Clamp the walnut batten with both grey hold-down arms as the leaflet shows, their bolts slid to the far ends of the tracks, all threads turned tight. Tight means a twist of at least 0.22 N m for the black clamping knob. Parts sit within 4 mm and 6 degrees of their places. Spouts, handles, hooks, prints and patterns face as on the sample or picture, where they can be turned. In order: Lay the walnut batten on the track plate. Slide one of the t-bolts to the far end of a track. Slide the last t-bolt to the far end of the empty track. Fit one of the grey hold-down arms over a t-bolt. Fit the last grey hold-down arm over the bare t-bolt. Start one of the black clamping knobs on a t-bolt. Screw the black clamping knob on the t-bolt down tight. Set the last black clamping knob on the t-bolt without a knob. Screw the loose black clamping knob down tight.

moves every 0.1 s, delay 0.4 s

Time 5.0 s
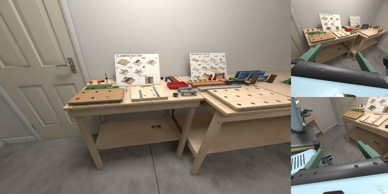C529 R586513270416543533539506592110e646557218 L402519263548524585585510449110e362581203 E497529

hold
R500497500 L500497500
R500491499e499494504 L500490499e500492504
R500483498e499487506 L500482499e501485506
R500477499501500500500e499481505 L500477499e500479505
R500474500e500477505 L500474499500500500500e498475504
R500473500e500475504 L500474500e497474503
R500477500e500478503 L500478501e499478503
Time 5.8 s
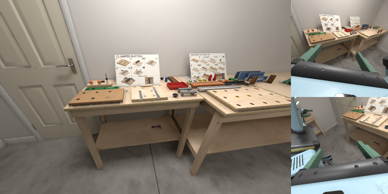C529 R586513270416543533539506592110e646559220 L402519263548523585585510449110e361582204 E497529

R500480501e500481502 L500480501e500480503
R501482501e499483503 L500482501e501482503
R500488501e498489504 L500488501e503488503
R500496501499500500500e498497504 L500496501e503496503
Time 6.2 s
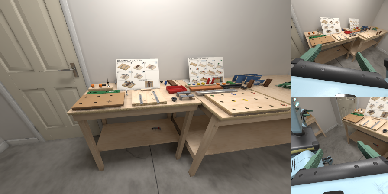C529 R586511272416543533539505592110e646558224 L401517265548523585585510449110e360580209 E497529

R500500501
hold
hold
hold
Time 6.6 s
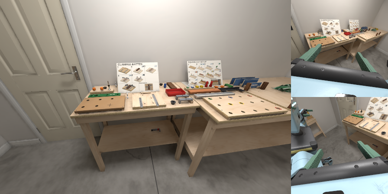C529 R585513275416543533539505592110e645560228 L401519268548523585585510449110e361582212 E497529

B501500500
B505499501
B514498502
B524497502
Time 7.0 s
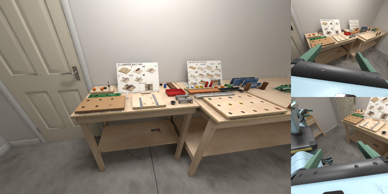C529 R585513275416544533539506592110e645559229 L401519268548523585585510449110e361582213 E497529

L500501504499500500500 B533495503
B541494504
B548493505
B554492506
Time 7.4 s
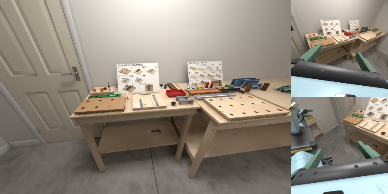C529 R585513275416543533539506592110e645560228 L401519268548523585585510449110e361582212 E497529

B559492507
L501500502 B563491507
B566491507
B567491507
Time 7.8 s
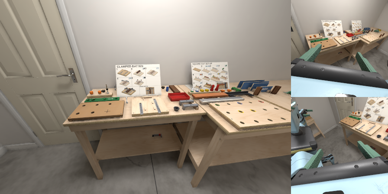C529 R585513275416544533539506592110e645559226 L401519268548524585586510449110e361582210 E497529

B566491507
B564491507
B562491507
B558491506
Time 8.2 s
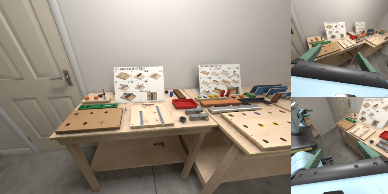C529 R585513275416544533539506592110e645559224 L401519268548524585586510449110e361581209 E497529

R500500500 B552492505
B545494505
B538495504
B530496503
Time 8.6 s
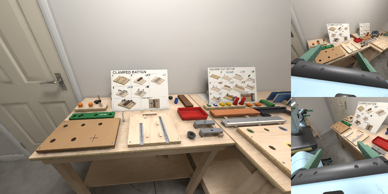C529 R585513275416544533539506592110e645559225 L401519268548524585586510449110e361581210 E497529

B521497502
B512498502
hold
hold
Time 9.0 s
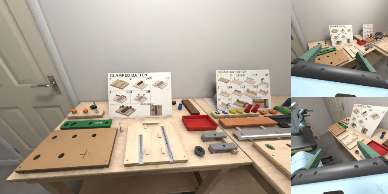C529 R585513275416544533539506592110e645559226 L401519268548524585585509449110e361581211 E497529

hold
hold
hold
hold
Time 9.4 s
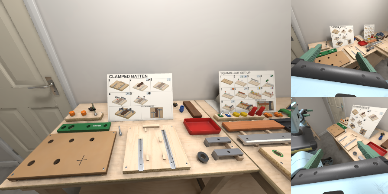C529 R585513275416544533539506592110e645559228 L401519268548524585585509449110e361581212 E497529

hold
hold
E504512
E510531
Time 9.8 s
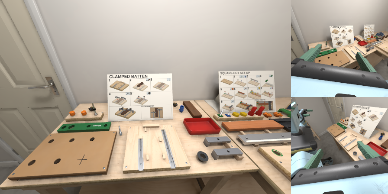C529 R585513275416544533539506592110e645559228 L401519268548524585585510449110e361581213 E497529

E514546
E513543
hold
hold
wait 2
